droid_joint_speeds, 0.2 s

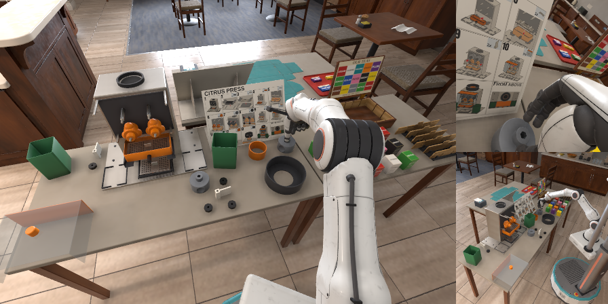R joints -14 52 69 -36 30 35, 853 169 96, 1 0 -100, 99 -11 1, 42, tips 22 35 177, 34 98 178, 9 99 178, -14 57 94, -31 56 84. Torso joints 501. Base. Camera 17 184 827, 63 23 -74, 34 -94 0

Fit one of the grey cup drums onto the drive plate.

[-0.01, 0.13, -0.03, -0.07, -0.07, 0.11, 0.76, 0.000, 0.015, 0.000, 0.000, -0.017, 0.000, 0.000, -0.015, 0.000, 0.000, 0.000, 0.000, 0.000, 0.000, 0.000, 0.000, 0.000, 0.000, 0.00]
